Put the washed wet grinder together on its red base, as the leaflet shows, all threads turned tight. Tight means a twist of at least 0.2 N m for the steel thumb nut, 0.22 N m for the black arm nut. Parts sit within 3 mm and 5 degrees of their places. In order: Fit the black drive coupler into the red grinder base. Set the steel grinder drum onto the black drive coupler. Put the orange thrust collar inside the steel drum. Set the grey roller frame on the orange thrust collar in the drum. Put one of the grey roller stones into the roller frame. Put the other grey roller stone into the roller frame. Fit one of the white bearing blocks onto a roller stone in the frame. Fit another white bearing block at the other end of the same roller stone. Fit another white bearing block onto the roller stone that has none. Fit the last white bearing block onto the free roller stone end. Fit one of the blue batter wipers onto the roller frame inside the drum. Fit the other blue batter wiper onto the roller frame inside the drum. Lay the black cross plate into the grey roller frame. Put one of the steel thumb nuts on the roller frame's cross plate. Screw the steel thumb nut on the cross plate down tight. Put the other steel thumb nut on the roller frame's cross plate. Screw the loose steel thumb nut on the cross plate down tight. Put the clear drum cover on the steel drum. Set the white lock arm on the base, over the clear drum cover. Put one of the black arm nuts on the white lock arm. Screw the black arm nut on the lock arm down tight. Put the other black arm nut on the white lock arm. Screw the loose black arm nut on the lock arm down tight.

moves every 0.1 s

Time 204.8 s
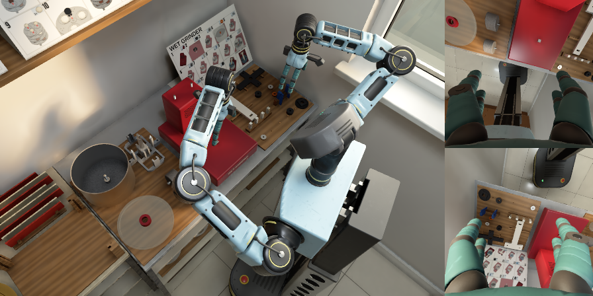C558 R562740477500600500452500412111t519434631i519566631m481566631r481434631e634698453 L495737419500600500548500588112t519566631i519434631m481434631r481566631e478702347

R501499498 L501499498
R500500497500499501500
R496502494497497503500
R489505488494492507500e500502501
R481509479489487512500e500504502 L500500499
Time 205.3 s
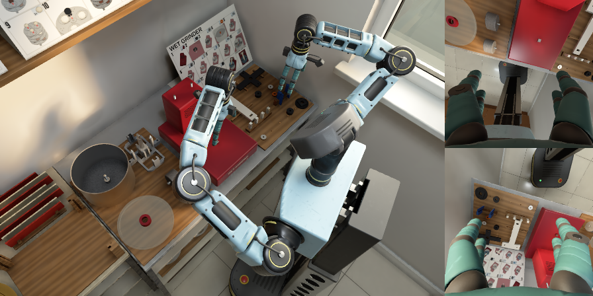C558 R560740475497600497455496411111t519434631i519566631m481566631r481434631e634699454 L495737419500600500548500588112t519566631i519434631m481434631r481566631e478702347

R472510470484482519500e502504500
R463508461480478526500e503508502 L500500498
R454502454478476535500e504510502
R447494451477477543500e505512502
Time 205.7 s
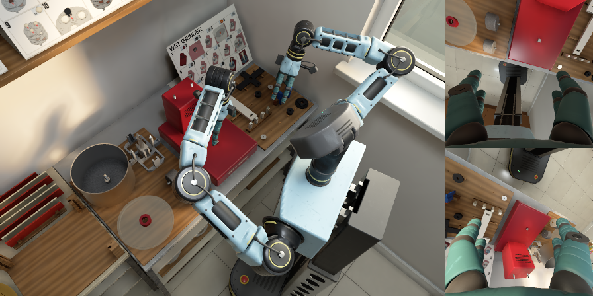C558 R548743463475593473482468407111t519434631i519566631m481566631r481434631e634700454 L495737419500600500548500588112t519566631i519434631m481434631r481566631e478702347

R442482453477482551500e505514502
R440470462478490557500e506516502
R440461479481501560500e506518502
R441457501484515558500e506518503
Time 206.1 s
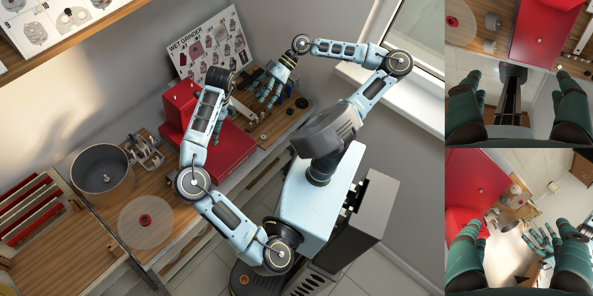C558 R527735449435553446525448418111t519434631i519566631m481566631r481434631e636705455 L495737419500600500548500588112t519566631i519434631m481434631r481566631e478702347

R443459524487529550500e500521508
R444465541487538537500e495520515
R448479550486543521500e488520521
R455501552485544505500e481521525
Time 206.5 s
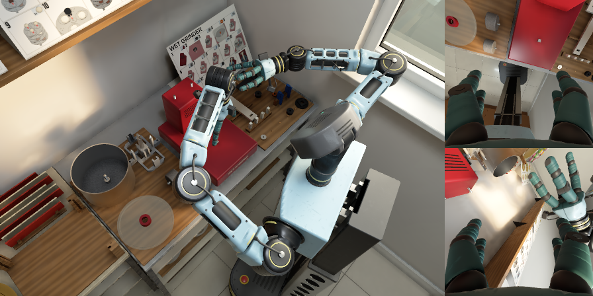C558 R509722458406509466524448418111t519434631i519566631m481566631r481434631e634711460 L495737419500600500548500588112t519566631i519434631m481434631r481566631e478702347

R466528546485542490500e478522525
R478551533485536477500e476524525
R490565518485529466500e473524524
R500563505484522461500e470522523
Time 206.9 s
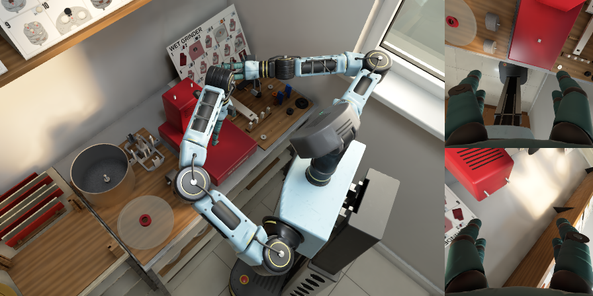C558 R497735475404524513474434429111t519434631i519566631m481566631r481434631e626719468 L495737419500600500548500588112t519566631i519434631m481434631r481566631e478702347

R508554494485516459500e467520522
R516544484486510458500
R523537473487504457500
R531530466489498457500
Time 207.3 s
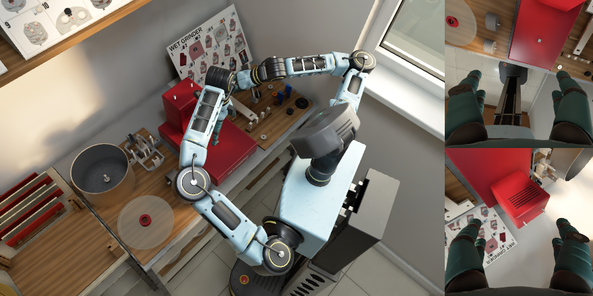C558 R501753472428567518436445446111t519434631i519566631m481566631r481434631e616725475 L495737419500600500548500588112t519566631i519434631m481434631r481566631e478702347

R536521462491493459500
R540512462493489461500
R541505465495487464500
R540499471497485467500
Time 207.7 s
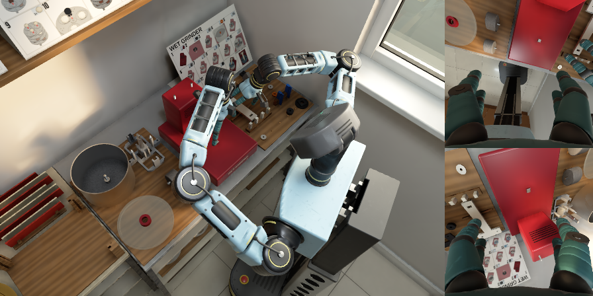C558 R515759460464593505422473443111t519434631i519566631m481566631r481434631e605728479 L495737419500600500548500588112t519566631i519434631m481434631r481566631e478702347

R537495476498485471500e472501507
R532492482499486476500
R526491487500489481500
R519493491500492486500
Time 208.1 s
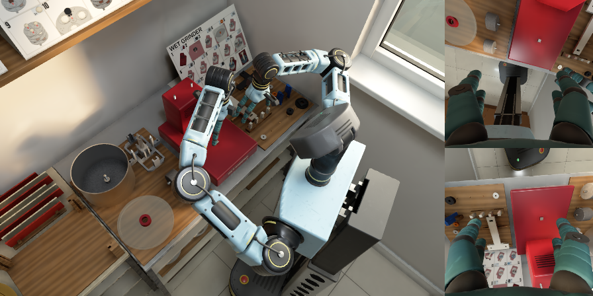C558 R526758453492600500428494431111t519434631i519566631m481566631r481434631e598728480 L495737419500600500548500588112t519566631i519434631m481434631r481566631e478702347

R512495494500495491500
R506497497500497495500
R503498498
hold
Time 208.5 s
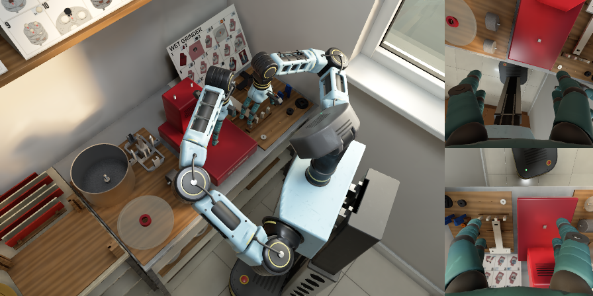C558 R530756452500600500431500427111t519434631i519566631m481566631r481434631e595728481 L495737419500600500548500588112t519566631i519434631m481434631r481566631e478702347

hold
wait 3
R501499497
hold
hold
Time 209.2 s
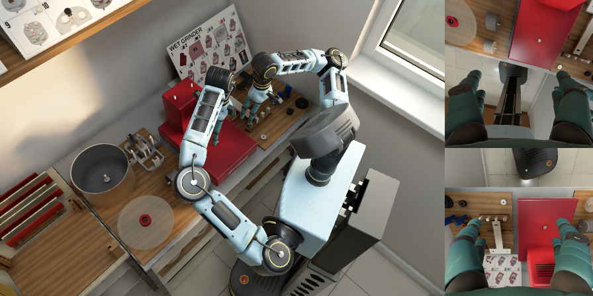C558 R530756452500600500431500427111t519434631i519566631m481566631r481434631e595728481 L495737419500600500548500588112t519566631i519434631m481434631r481566631e478702347

hold
hold
B502503498
B508512494
R499499498 B517525487
